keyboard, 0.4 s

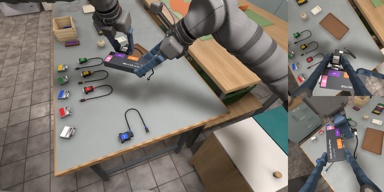R -2 349 406, -60 78 21, 32 0 95, 59. L -74 346 495, 12 93 35, 95 0 -33, 37. Camera 600, 0 79 62, 100 0 0

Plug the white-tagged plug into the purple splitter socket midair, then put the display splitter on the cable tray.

R> f1 x10 L> a1 s4 x37
